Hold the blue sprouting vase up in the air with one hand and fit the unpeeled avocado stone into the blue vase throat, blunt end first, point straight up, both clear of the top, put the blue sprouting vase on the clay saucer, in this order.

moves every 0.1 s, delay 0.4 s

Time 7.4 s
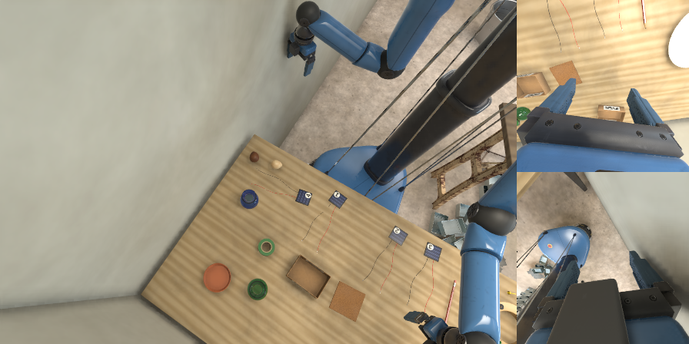C570 R538739448500600500443500582094e609705421 L615740217500600500557500418094e648691289

hold
B500501496
B501503486
B503506472
B504509459
B505512447
B506514438
B507515432
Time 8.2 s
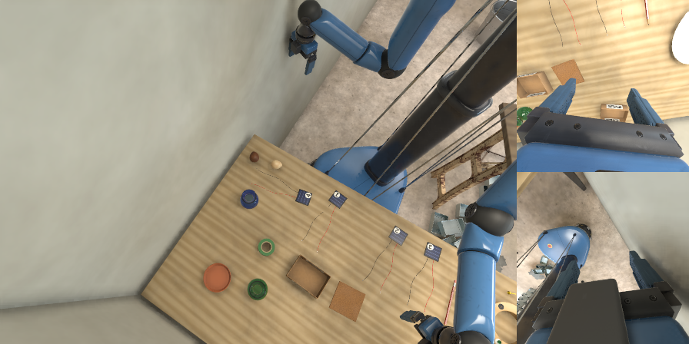C570 R541739452500600500446500584094e611705422 L608739218500600500554500416094e644691288

B508515429
B508515428
B507515430
B506514435
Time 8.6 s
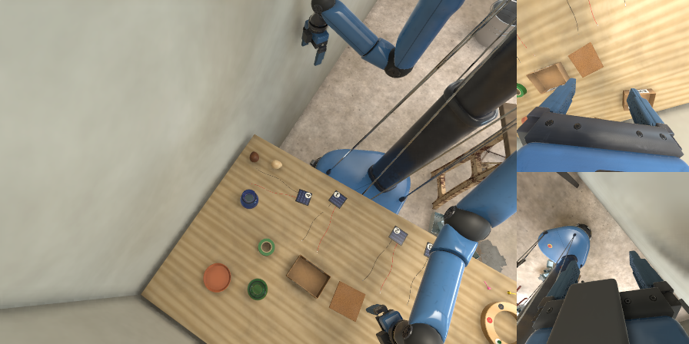C570 R555739465500600500463500593094e619705423 L578740223500600500537500407094e627691285

B506513443
B505510454
B503507466
B502504479
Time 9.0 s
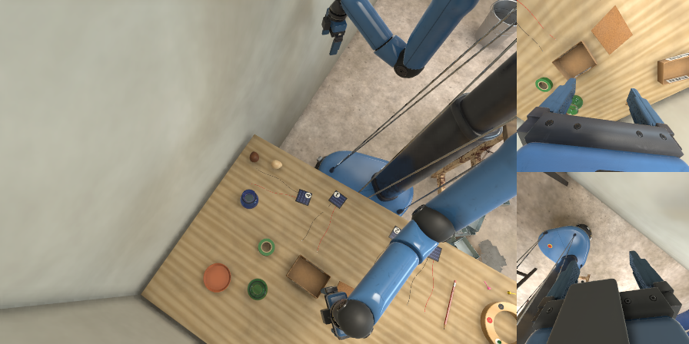C570 R572739476500600500481500598094e625705422 L549740233500600500519500402094e611691286

hold
hold
hold
hold
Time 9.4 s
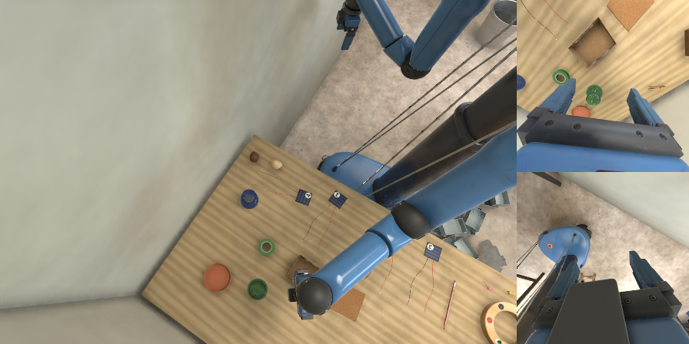C570 R585739481500600500494500600094e632705421 L530740244500600500506500400094e596691288

hold
hold
hold
hold
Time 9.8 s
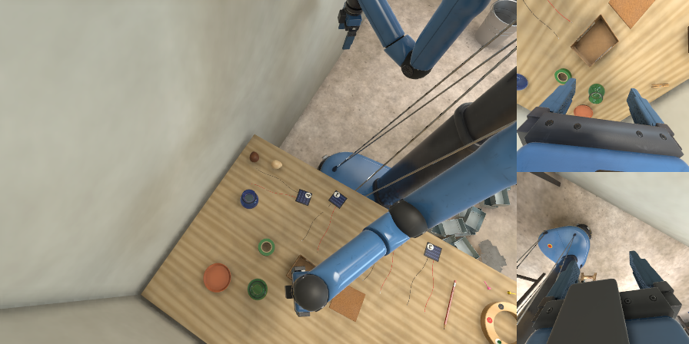C570 R585739481500600500494500600094e632705421 L530740245500600500506500400094e595691289

R494499494500501501496 L497498504501497502500
R487498486501502502491 L494496508501494504500
R480496479501503502500 L490495512502491506500
R474495473501504503487 L487493515503489507500
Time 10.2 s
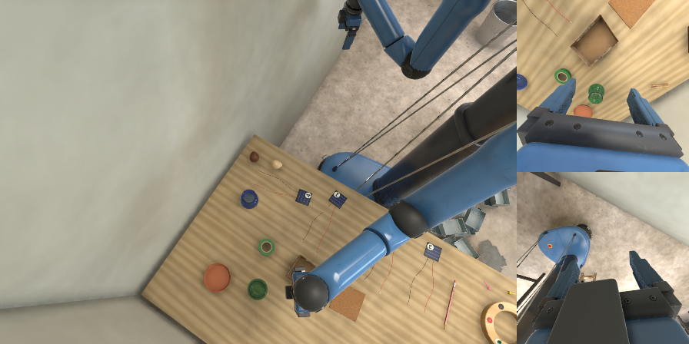C570 R585739481500600500494500600094e632705421 L530740244500600500506500400094e595691288

R468494468501505504500 L485492519505487507500
R465493464500505505493 L484491522507485508500
R463492462499506506500 L484490523507485508500
R463491462498507506496 L484490523508485508500
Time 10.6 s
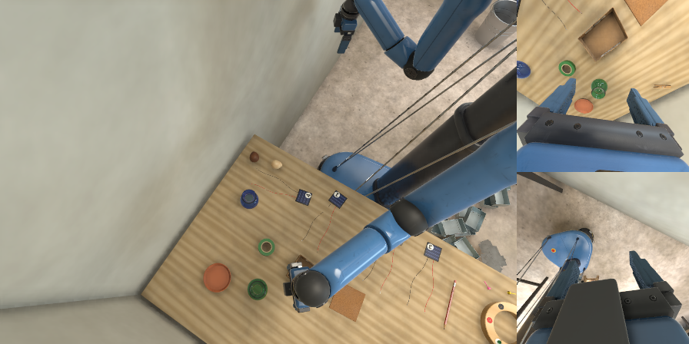C570 R577738472497600502499498600083e634705420 L526737249492600502519504402094e597692290

R463491462497507506500 L485490523509485507500
R463491461497508507495 L486490524510485505500
R463490461496509507500 L486490524511486505500
R463490461494510506496 L486490524512486504500
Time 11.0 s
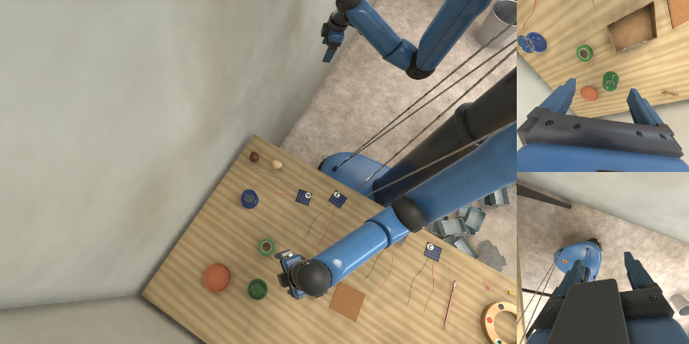C570 R563735458491600503507498600072e634705421 L519734258480598508537515408094e598694293

R462490460493511505500 L486490525513486503500
R463490460493512504496 L487490525514486502500
R463489460492513504500 L488491526514486501500
R464489461492514503495 L488491526515486500500
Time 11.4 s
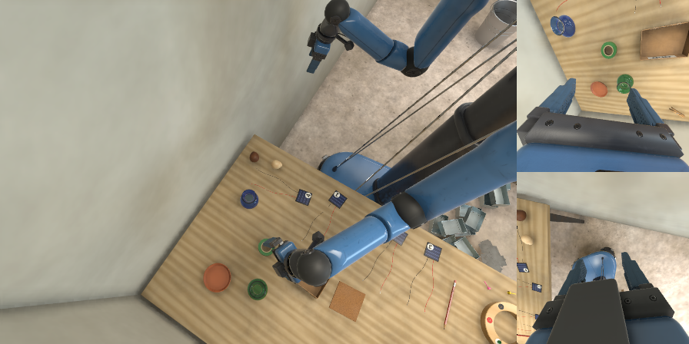C570 R545731439481598499521505598063e627706424 L512729270469593519556534425094e598695295

R464489460491515502500 L489491527516486499500
R464490460490517501500 L489492527517486498500
R464491460490519499500 L489492528518486496500
R465491460490520497500 L490492528519486494500
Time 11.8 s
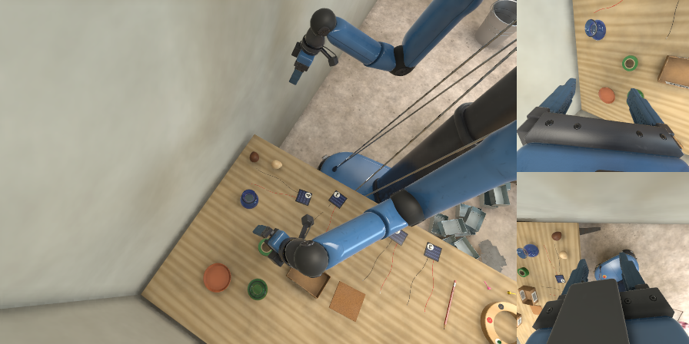C570 R529726421475597493539516590054e615704424 L506725281462587530570549448094e598695297

R466492459489521496500 L490494529520486492500
R467494460489523495500 L490495531522486491500
R470496463490525492500 L491496530522485488500
R473499466491526490500 L493498529522486486500
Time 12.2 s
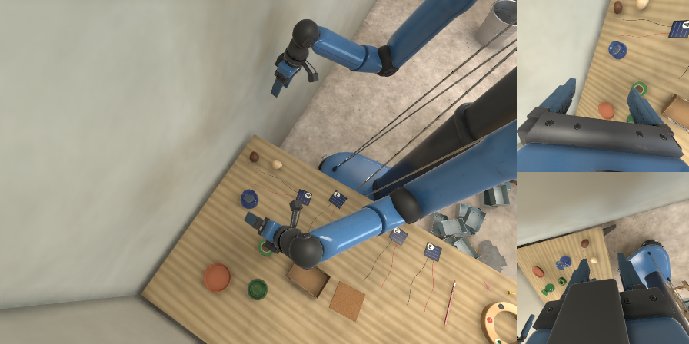C570 R514722403474596487563527573054e600701420 L501721293459580544581554479094e597695298

R478503471493526489500 L494501528522487484500
R484507476494525489500 L495504525521487483500
R490510483495522490500 L496505520518489484500
R495511489497519491500 L498506516514492486500
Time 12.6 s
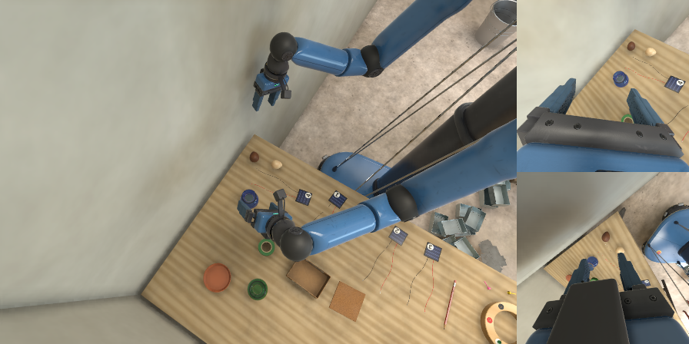C570 R501721387480596481588526541054e585693414 L497720307460569560591540514094e594693300

R499509495498514493500 L500505511510494489500
R501508498499509495500 L501504507507496492500
R501504500500505497500 L501502503504498496500
L500500501
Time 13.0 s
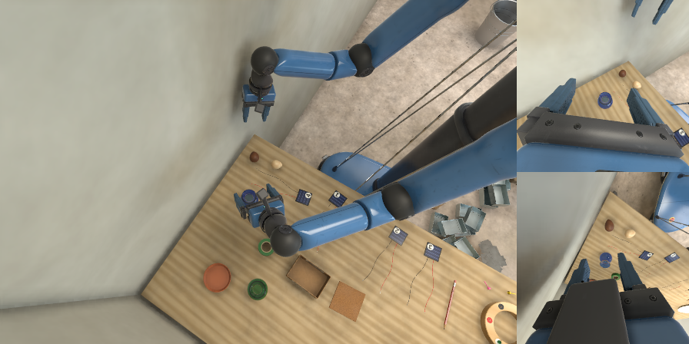C570 R496725378489597480599512507054e577687410 L495723316465560572592510537094e591692300

L500500500500500500500
hold
hold
R500503500 L500502500
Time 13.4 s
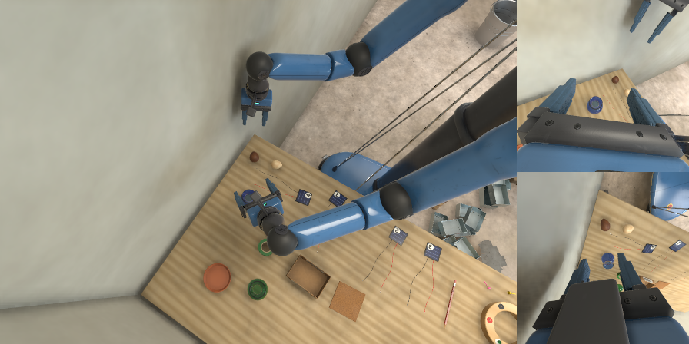C570 R496727378493598481600507498054e576686409 L495724318467558575591500541094e590691300

R500508500e501509500 L500507500e500508500
R501513500e501516500 L500513500e500516500
R500518500e500520500 L500518500e501520500
R499522500e501521500 L500522500e500520500
R500526500e501522501 L500527500e500521500
R501524500e501522501 L500524500e500521500
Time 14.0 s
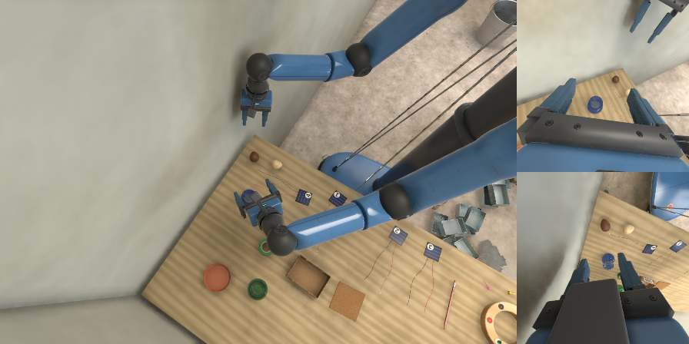C570 R496730378492598481600507498054e576690409 L495726318467558575591500541094e590695300

R501522500e501521500 L501521500e500521500
R500519500e500520500 L501519500e500521500
R500519500e500521500 L501519500e500521500
R500519500e500521500 L500520500e500521500
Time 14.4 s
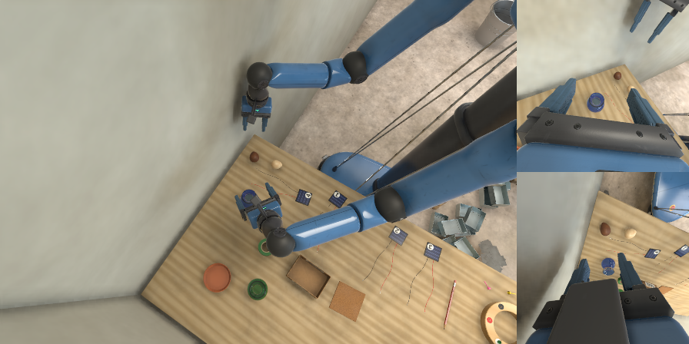C570 R496741378493598481600507498054e576699409 L495737318467558575591500541094e590704300

R500521500e501521500 L500521500e500521500
R500521500e501521500 L500521500e500520500
R500521501e501521500 L500520500e500520500
R501520501e501521500 L500520500e500520500
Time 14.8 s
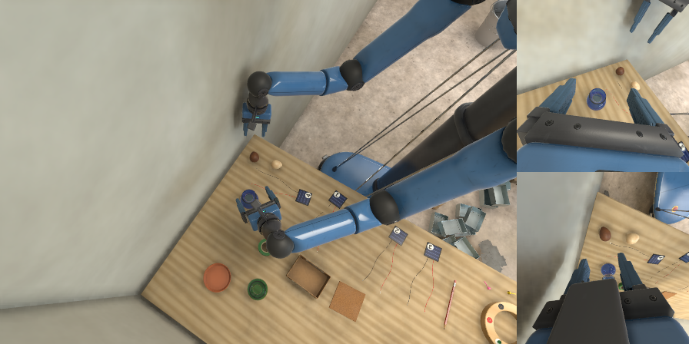C570 R496749378492598481600507498054e576706409 L495745318467558575591500541094e590711300

R501519500e500521500 L500520500e500520500
R500518500e500520500 L501519500e500521500
R500519500e500520500 L501519500e500521500
R500520500e500521500 L500520500e500520500
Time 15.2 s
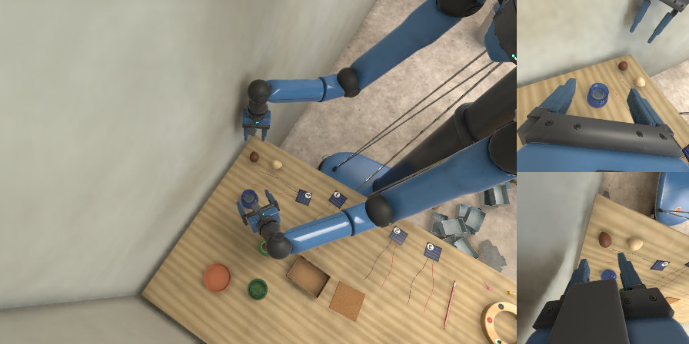C570 R496758378492598481600507498054e576715409 L495754318467558575591500541094e590720300

R500521500e500521500 L500520500e500520500
R500519500e500520500 L500519500e500520500
R500515500e500520500 L500516500e500520500
R500510500e499517500 L500510500e500517500
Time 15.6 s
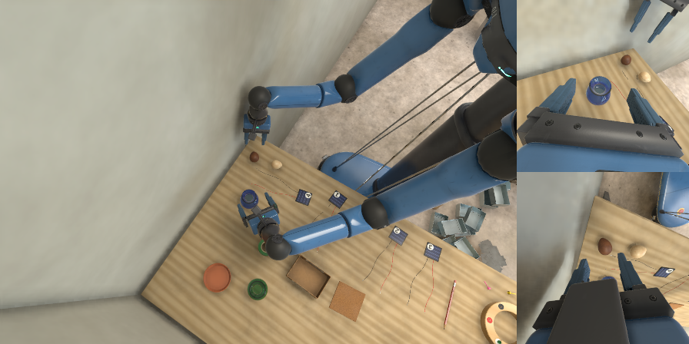C570 R496768378492598481600507498054e576727409 L495764318467558575591500541094e590731300

R500505500 L500504500
L501501500
hold
hold
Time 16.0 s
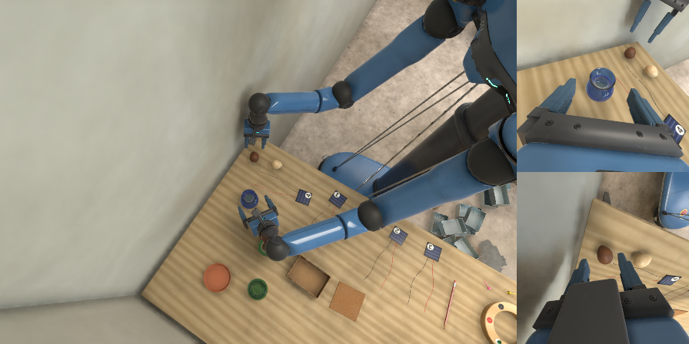C570 R496776378492598481600507498054e576735409 L495772318467558575591500541094e590740300

hold
R500507498500499500500 L497506505
R500514495500498500500 L495513510
R500519494 L493518515
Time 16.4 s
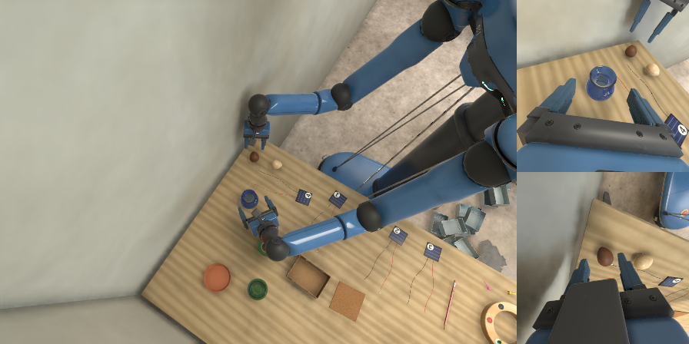C570 R496776378492598481600507498054e576735409 L495773318467558575591500541094e590740300

R499522494500499501500 L492520518
R499520495 L493518516
R499515496499499500500 L495514513500499500500
R499510497 L496510508
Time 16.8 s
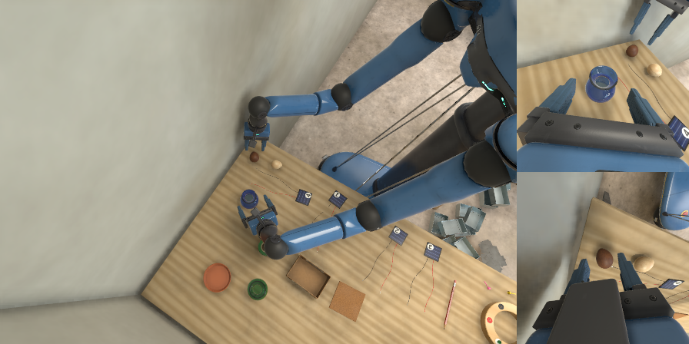C570 R496779377493598481600507500054e576735409 L494775320467558575591500541094e590740301

R500506498 L498506506
R501503499 L499503503
hold
hold
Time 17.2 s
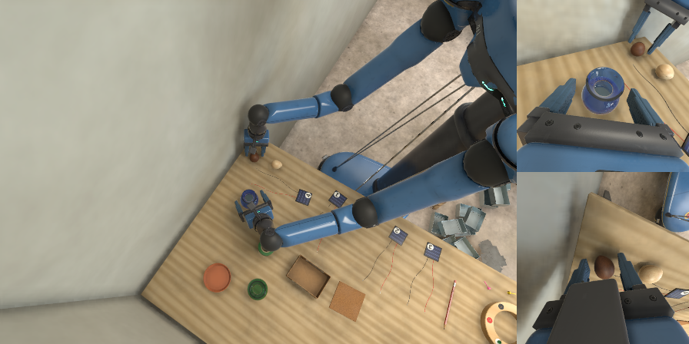C570 R495789374493598480600507501054e576735408 L491784327467558575591500541094e587739303

R500499500500500500478 L500499500500500500471
hold
R500500500
hold
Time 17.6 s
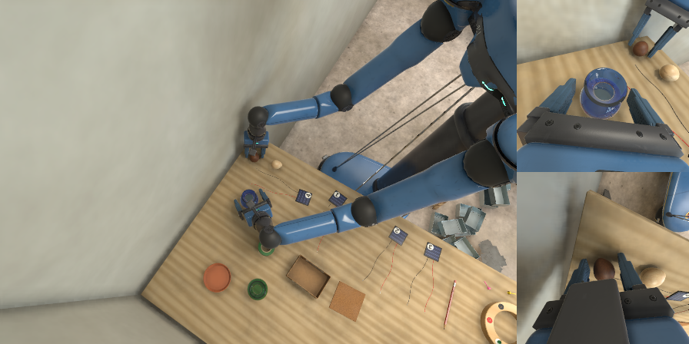C570 R495790374493598480600508501054e576735408 L490785328466558574591500541094e587739304

hold
hold
hold
hold
R498493499499498503493 L501495500500500500491
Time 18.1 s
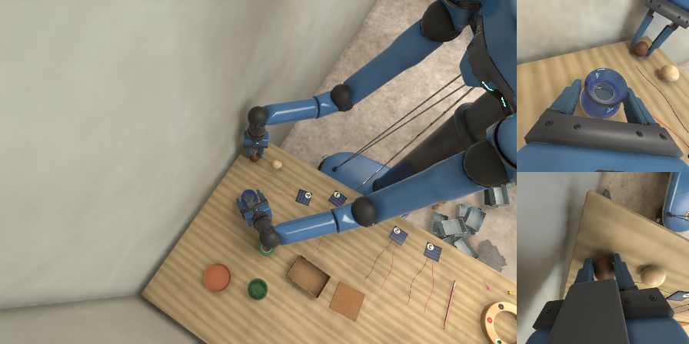C570 R495790374493598480600508501038e576735408 L490785328466558574591500541073e587739304

R496486498497496507500 L501488499
R494478496496493511500 L500480499
R493471493494489514500 L500475499
R492464489493485517504 L501471499500499500500
R492460486493481520500 L502469497
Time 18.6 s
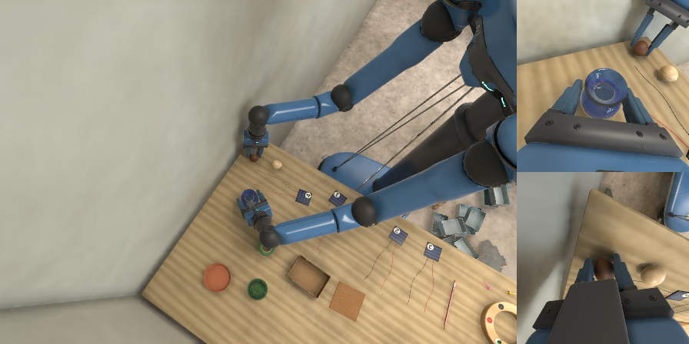C570 R494787374489597477599513504038e578737409 L490783328466558574591500541072e587739304

R494460483494478521500 L502470496500499500500
R496462480495478520500 L502473495500498500500
R498465479496478520500 L502477495500498500500
R500467478497477520500 L503480494501498500500
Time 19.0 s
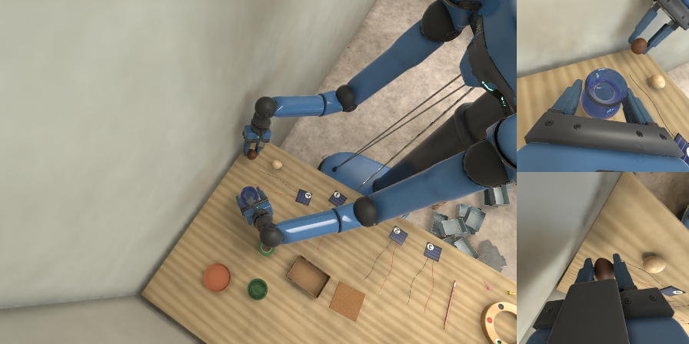C570 R491772369471589464589538523038e582740411 L490771327465558574591500543072e588740304

R501469476498477520500 L503481493501497500500
R501471475498477520500 L503483492500497500500
R503473474498477520500 L503485491500497500500
R504474474498478521500 L503486491500496501500
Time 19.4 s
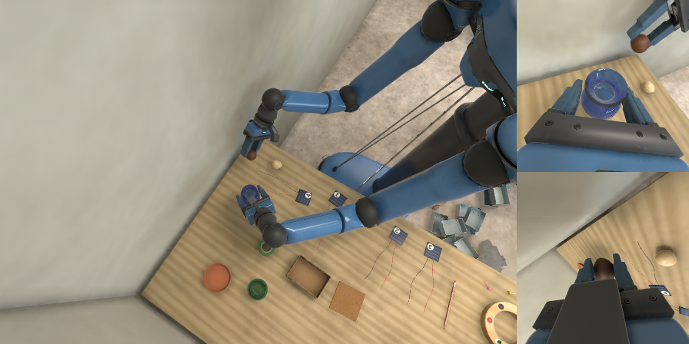C570 R490756360461575447561564547038e584741411 L491760325463558573589500545072e589740303

R504475473498478521500 L503487490500496501500
R505477472499478522500 L504489490500496500500
R506479471498479522500 L504490489500496500500
R507480471498480522500 L504491488500496500500
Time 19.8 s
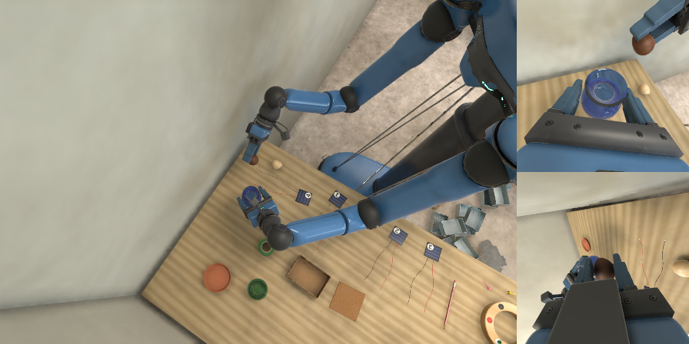C570 R491744348461561431520578559038e584741410 L493754321459558570586500550072e591741302

R507481470498481523500 L505492488500495500500
R507481469497481524500 L505493487500494500500
R508482468496481525500 L505493486500494500500
R509484468495482525500 L505494486500495500500
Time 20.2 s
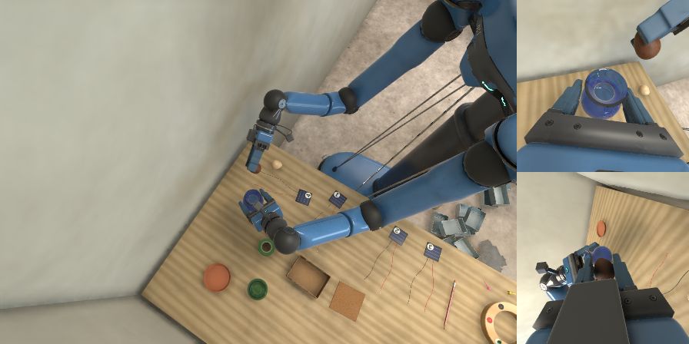C570 R494735336467547418474579556038e582739407 L494749316455558568583500556072e592742301

R509485467495484525500 L505495485500494500500
R509486467494485526500 L505496484500494500500
R509488466493487527500 L506496484500494500500
R509490466493488526500 L506497484500494500500
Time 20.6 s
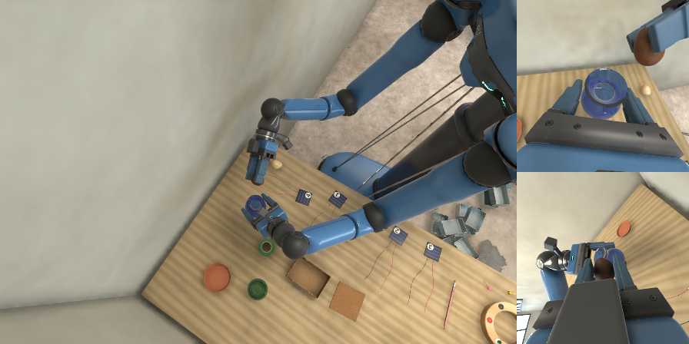C570 R497727322477532408433564538038e580737403 L496746310449558563578500563072e595743300

R508492469493491524500 L506498485501494500500
R506495473493494522500 L505498487500495500500
R505499478494496519500 L503499490500496500500
R503500483495497516500 L502499494500497500500
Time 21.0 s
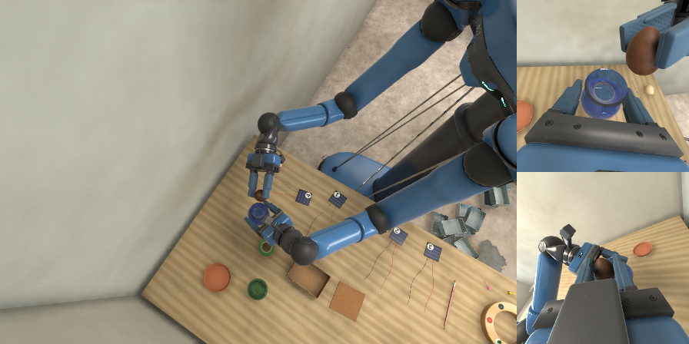C570 R500723308487517402410538519038e578734399 L499745304444558559572500569072e598744299

R502502488497498511500 L502499497
R501502493498500507500 L501500498
R500501497499500504500 L501500499
hold
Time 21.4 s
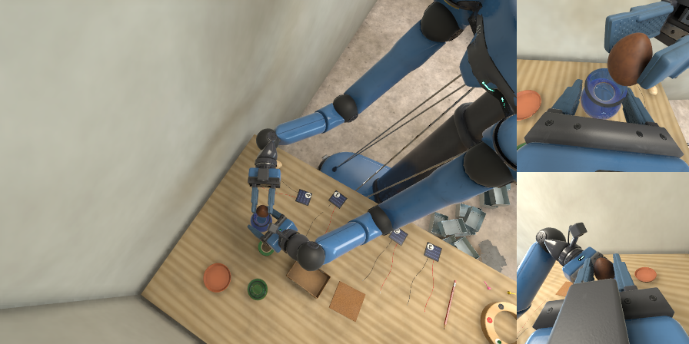C570 R503721296493503400400507507038e576730393 L500745298440558555567500574072e601745298

hold
hold
hold
hold
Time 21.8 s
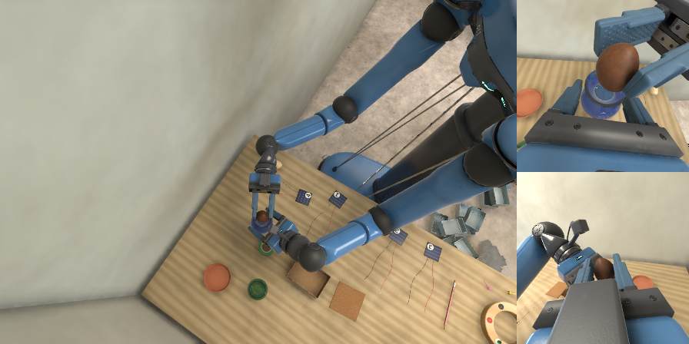C570 R503722294493501400400500507038e576730392 L501745298439558555567500574072e601745298

R501499500
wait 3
R500504500
R500509500
R500512500
R499514499
R499512499
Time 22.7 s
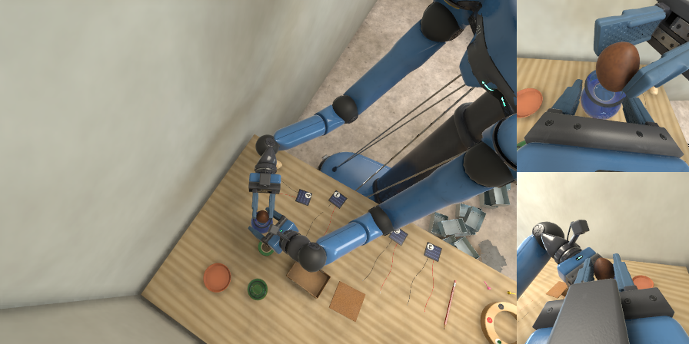C570 R503722294493501400400500507038e576730392 L501745298439558555567500574072e601745298

R500509500
R501506500
R501504500
hold
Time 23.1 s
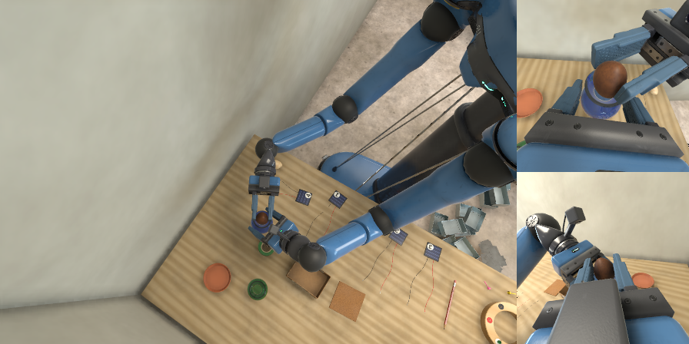C570 R503728294494500400400500506038e576729392 L501745298439558555567500574072e601745298

hold
hold
R500500500500500500520
hold
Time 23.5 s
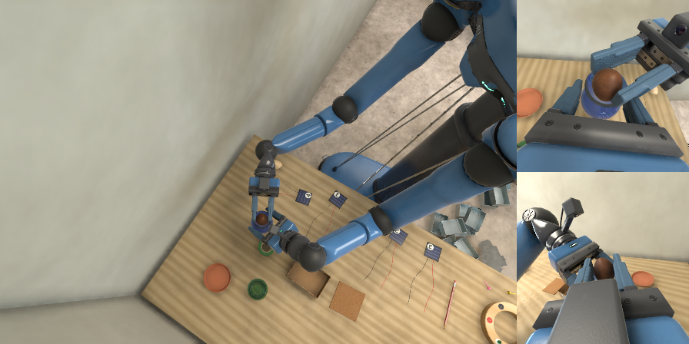C570 R503730294493500400400500507038e576730392 L501745298440558555567500574072e601745298

hold
hold
hold
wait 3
R501498505
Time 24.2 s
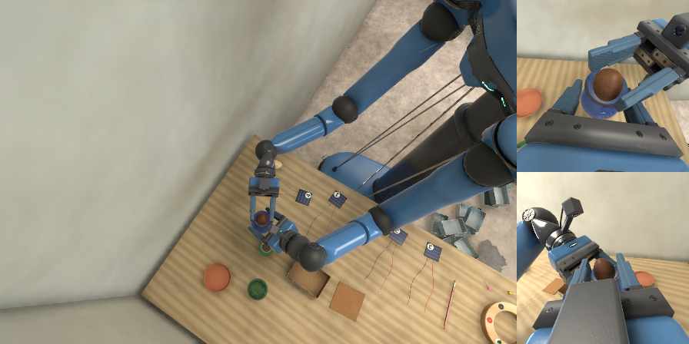C570 R503730294493500400400500507056e576730392 L501745298439558555567500574072e601745298

R502495514
R502493524
R502490534
R503491537
R503493533
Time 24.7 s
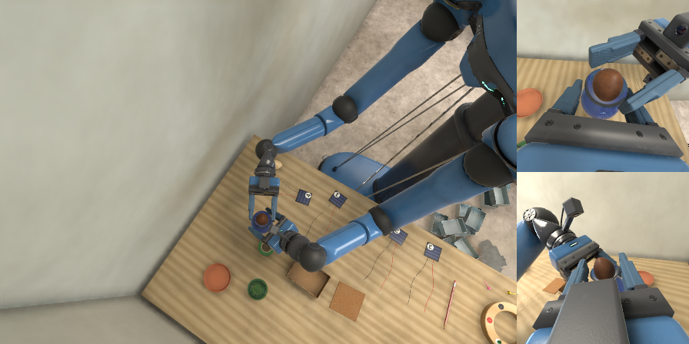C570 R503730295493501400400500507058e576730393 L501745298439558555567500574072e601745298

R503495525
R502497517
R501498510
hold
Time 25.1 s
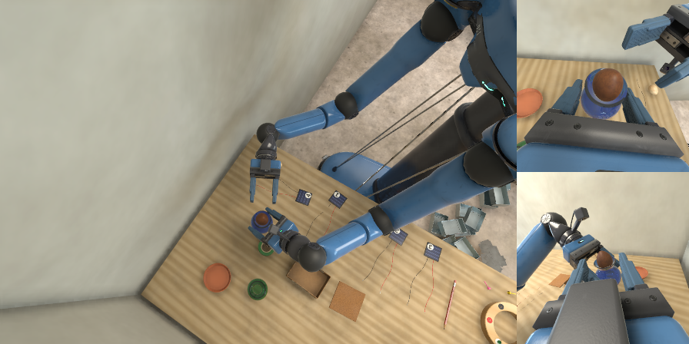C570 R504726309493501400400500507058e579735400 L501745298439558555567500574072e601745298

hold
R501500500
hold
L498500498500498500500
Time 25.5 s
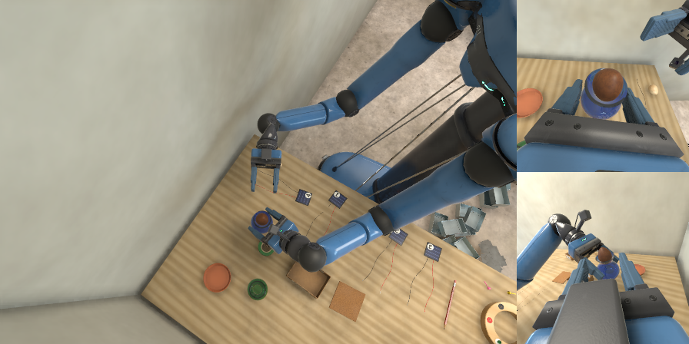C570 R504725316493500400400500507058e581738404 L501745298439558555567500574072e601745298

L493501493500495500500
L487502487500492500500
L482504481500489501500
L478506476500486501500
L475507472500484500500
L473509471500483500500
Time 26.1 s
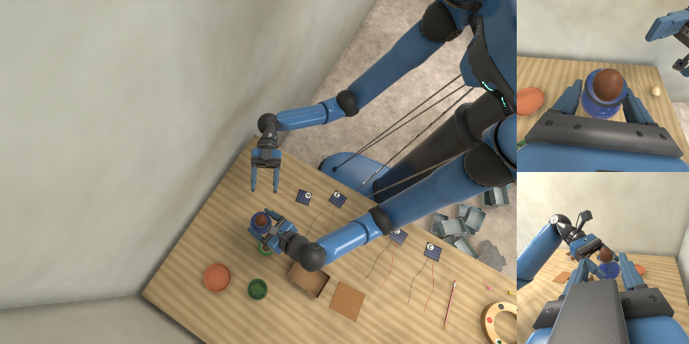C570 R504725316493500400400500507058e581738404 L499745297438558552564500577072e601745298

L472511470500482500500
L472512470499482500500
L473514470499483500500
L474516470500483501500
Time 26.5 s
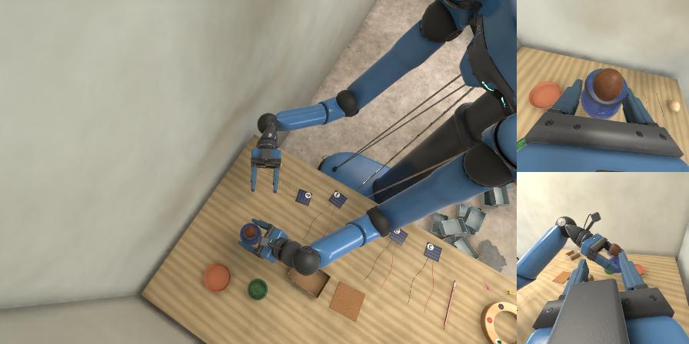C570 R504725316493500400400500507058e581738404 L488749285427558537545499589072e597743296

L475519471500483501500
L476521473499484500500
L478524475499485500500
L481528478500486500500
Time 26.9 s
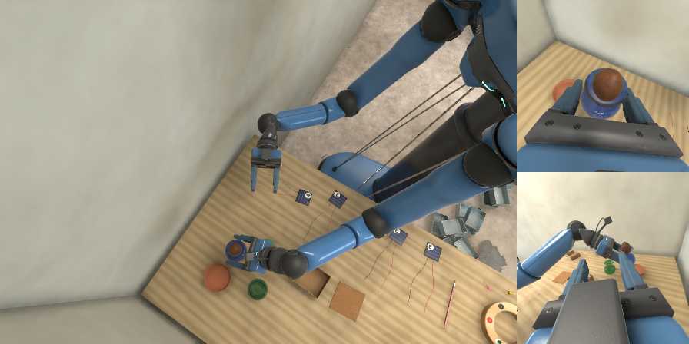C570 R504725316493500400400500507058e581738404 L476755271420558517521500598072e592740295

L485532481500488500500
L489531486500492501500
L493528491500495501500
L496523495500496500500
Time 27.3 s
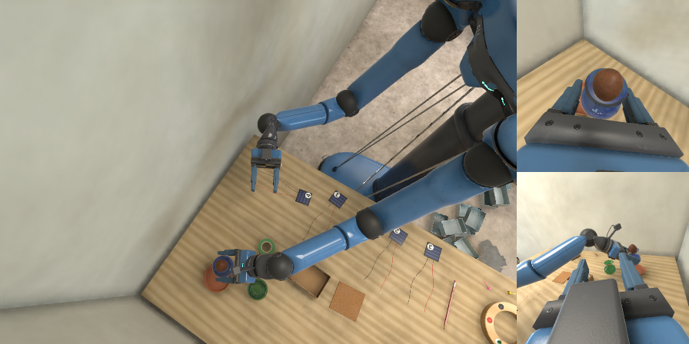C570 R504725316493500400400500507058e581738404 L466766260419558498498500600072e586735293

L498517498
L499511500
L500508500
L501504500
